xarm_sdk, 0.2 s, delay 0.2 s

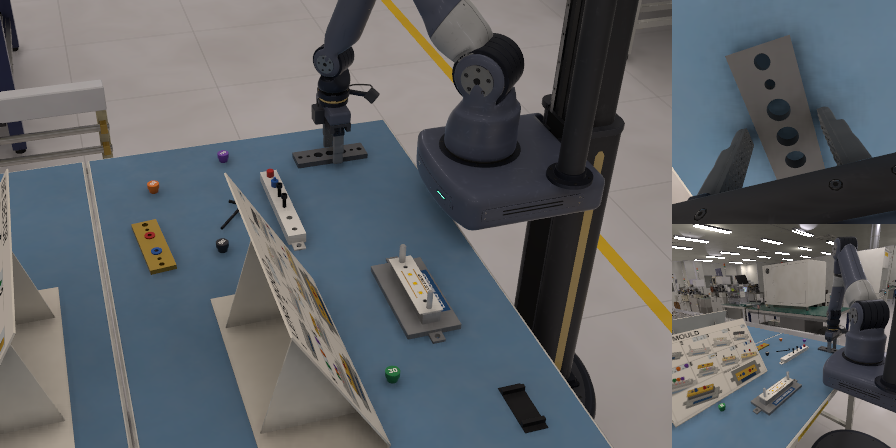R 297 -240 819, 0 0 -100, 0 100 0, 64. Base. Camera 830 1494 1910, -24 -78 -58, -96 29 1
arm.set_servo_cartesian([296.8, -240.1, 818.7, 179.9, -0.1, 179.9])
arm.set_gripper_position(494)
base.move(0.0, 0.0, 0.0)

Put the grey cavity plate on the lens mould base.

arm.set_servo_cartesian([296.3, -239.3, 812.8, 180.0, 0.0, 179.9])
base.move(0.0, -0.1, 0.0)
